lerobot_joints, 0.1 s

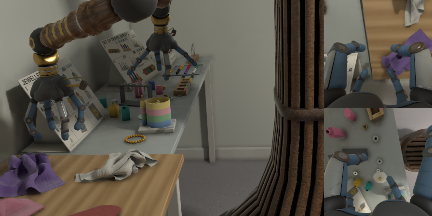R joints 56 88 -119 139 61 -82 -24, 441 -247 161, 7 -16 -98, -37 91 -18, 90, tips 0 -55 179, 146 0 157, 0 55 179, -146 0 157. L joints 54 79 -105 91 78 -76 -12, 706 348 123, 0 0 -100, -62 79 0, 104, tips 0 62 178, 62 0 179, 0 -62 179, -62 0 178. Torso joints 414. Base. Camera 173 1620 566, 14 -95 -29, -99 -12 -9
{"right_j1.pos": 55.8, "right_j2.pos": 88.1, "right_j3.pos": -118.9, "right_j4.pos": 139.2, "right_j5.pos": 61.3, "right_j6.pos": -82.4, "right_j7.pos": -23.9, "right_grip.pos": 46, "right_thumb_x.pos": 0.0, "right_thumb_y.pos": -54.9, "right_thumb_z.pos": 178.5, "right_index_x.pos": 145.7, "right_index_y.pos": 0.1, "right_index_z.pos": 157.4, "right_middle_x.pos": 0.1, "right_middle_y.pos": 54.5, "right_middle_z.pos": 178.8, "right_ring_x.pos": -145.7, "right_ring_y.pos": 0.0, "right_ring_z.pos": 157.3, "left_j1.pos": 54.1, "left_j2.pos": 79.3, "left_j3.pos": -104.7, "left_j4.pos": 91.2, "left_j5.pos": 78.4, "left_j6.pos": -75.6, "left_j7.pos": -11.8, "left_grip.pos": 53, "left_thumb_x.pos": 0.0, "left_thumb_y.pos": 61.7, "left_thumb_z.pos": 178.5, "left_index_x.pos": 61.7, "left_index_y.pos": 0.1, "left_index_z.pos": 178.5, "left_middle_x.pos": 0.4, "left_middle_y.pos": -61.6, "left_middle_z.pos": 178.6, "left_ring_x.pos": -61.5, "left_ring_y.pos": -0.2, "left_ring_z.pos": 178.4, "t1.pos": 413.7, "forward.pos": 0.0, "left.pos": 0.0, "turn_left.pos": 0.0}

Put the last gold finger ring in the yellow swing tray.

{"right_j1.pos": 61.4, "right_j2.pos": 89.4, "right_j3.pos": -121.0, "right_j4.pos": 137.5, "right_j5.pos": 60.8, "right_j6.pos": -82.6, "right_j7.pos": -20.1, "right_grip.pos": 46, "right_thumb_x.pos": 0.0, "right_thumb_y.pos": -55.1, "right_thumb_z.pos": 179.2, "right_index_x.pos": 145.8, "right_index_y.pos": 0.1, "right_index_z.pos": 157.3, "right_middle_x.pos": 0.0, "right_middle_y.pos": 54.3, "right_middle_z.pos": 178.9, "right_ring_x.pos": -145.8, "right_ring_y.pos": 0.0, "right_ring_z.pos": 157.2, "left_j1.pos": 54.0, "left_j2.pos": 79.2, "left_j3.pos": -104.8, "left_j4.pos": 91.1, "left_j5.pos": 78.3, "left_j6.pos": -75.5, "left_j7.pos": -11.9, "left_grip.pos": 53, "left_thumb_x.pos": 0.0, "left_thumb_y.pos": 62.3, "left_thumb_z.pos": 178.5, "left_index_x.pos": 62.7, "left_index_y.pos": 0.0, "left_index_z.pos": 178.6, "left_middle_x.pos": 0.4, "left_middle_y.pos": -62.0, "left_middle_z.pos": 178.6, "left_ring_x.pos": -61.6, "left_ring_y.pos": -0.2, "left_ring_z.pos": 178.4, "t1.pos": 415.7, "forward.pos": 0.1, "left.pos": 0.0, "turn_left.pos": 0.0}
